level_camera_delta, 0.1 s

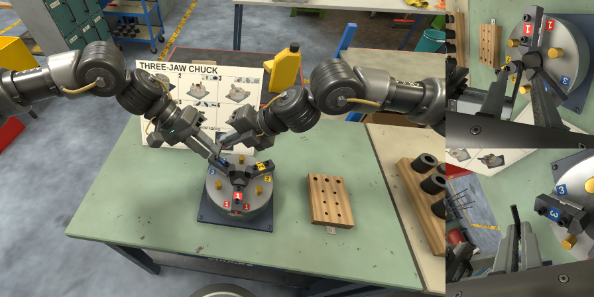R 9 445 379, -67 71 21, 68 71 -20, 6. L -33 434 335, 68 71 -21, -67 71 21, 30. Base. Camera 648, 0 78 62, 100 0 0

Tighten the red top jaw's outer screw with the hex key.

R500500500500500500494 L511511496 B500500500
